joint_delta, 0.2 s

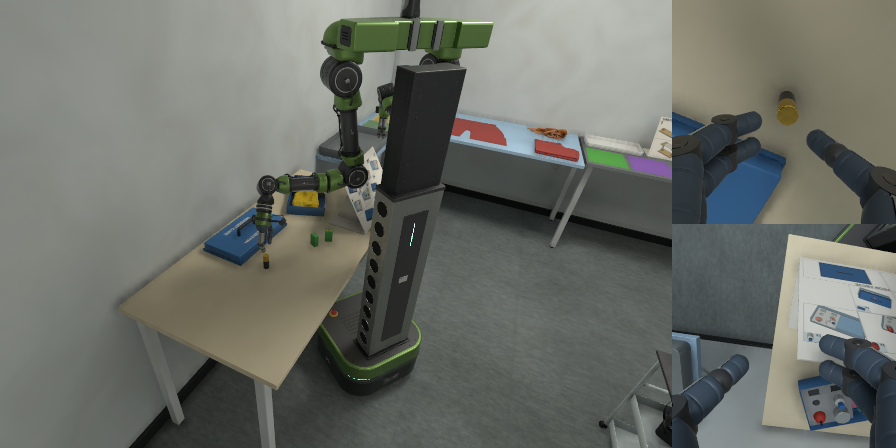R joints 0 0 134 -25 -100 -151, 443 -264 340, 0 0 -100, -76 65 0, 57, tips 0 -37 145, 12 36 146, -12 36 147. L joints 79 -17 110 -37 -77 -111, 76 525 115, 0 0 -100, -82 57 0, 36, tips 0 27 145, 12 -26 147, -12 -26 146. Torso joints 786. Base. Camera -1053 897 1014, 71 -43 -56, -49 -87 6

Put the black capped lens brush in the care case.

R500500500500500500501t500500500i500500500m500500500 L500501493498503505501t500500500i500500500m500500500 B500500500
